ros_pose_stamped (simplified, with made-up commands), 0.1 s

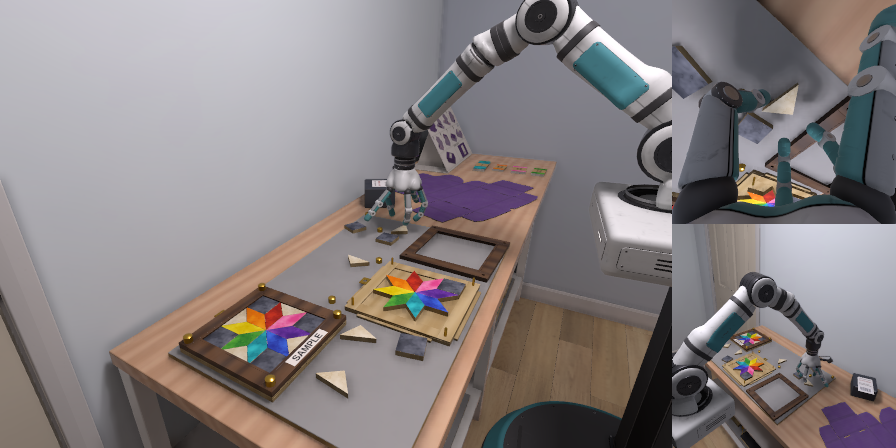R 629 -120 67, 0 0 -100, -93 38 0, 62, tips 0 -39 147, 111 -36 131, 23 32 147, -23 32 147, -113 -37 129. Base. Camera 296 937 520, 43 -81 -40, -89 -46 -3
pose: {position: {x: 0.6289, y: -0.1196, z: 0.0672}, orientation: {x: -0.559, y: 0.829, z: 0.001, w: 0.001}}
gripper: {position: 0.0623}
thumb: {thumb_x: 0.0000, thumb_y: -0.0391, thumb_z: 0.1466}
index: {index_x: 0.1112, index_y: -0.0362, index_z: 0.1307}
middle: {middle_x: 0.0227, middle_y: 0.0321, middle_z: 0.1469}
ring: {ring_x: -0.0228, ring_y: 0.0318, ring_z: 0.1467}
little: {little_x: -0.1126, little_y: -0.0367, little_z: 0.1294}
base: {forward: 0.0000, left: 0.0000, turn_left: 0.000}

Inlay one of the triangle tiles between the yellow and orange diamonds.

pose: {position: {x: 0.6278, y: -0.1191, z: 0.0494}, orientation: {x: -0.559, y: 0.829, z: 0.001, w: 0.001}}
gripper: {position: 0.0512}
thumb: {thumb_x: 0.0000, thumb_y: -0.0321, thumb_z: 0.1466}
index: {index_x: 0.1132, index_y: -0.0368, index_z: 0.1286}
middle: {middle_x: 0.0187, middle_y: 0.0251, middle_z: 0.1469}
ring: {ring_x: -0.0188, ring_y: 0.0258, ring_z: 0.1467}
little: {little_x: -0.1118, little_y: -0.0362, little_z: 0.1299}
